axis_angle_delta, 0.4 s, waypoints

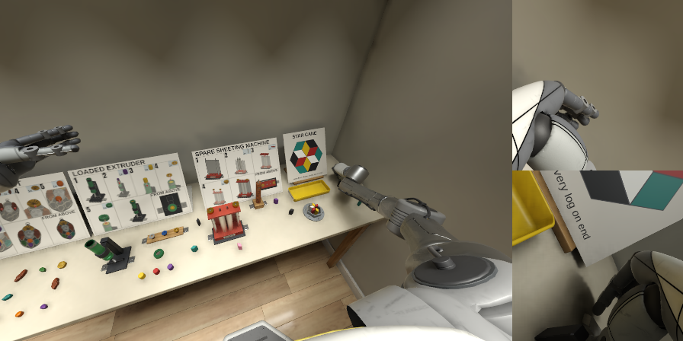R 677 -720 18, 16 -50 -85, 99 11 12, 15, tips 15 29 134, 16 72 135, 7 47 80, -11 44 71. L 597 288 517, 44 -90 -1, -89 -44 12, 104, tips 9 10 133, 25 -112 135, 7 -113 135, -11 -113 131. Base. Camera 134 -25 730, 71 -23 -67, -30 -95 0

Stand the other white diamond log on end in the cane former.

right position: 0.0 0.0 -0.2; rotation: 0.87 -0.48 -0.16 0.1; gripper: 0.6; thumb: 0.1 0.5 0.0; index: 0.0 -0.7 0.0; middle: 0.0 0.0 -0.1; ring: 0.0 0.0 0.0
left position: 0.0 0.0 0.0
base: 0.0 0.0 0.0
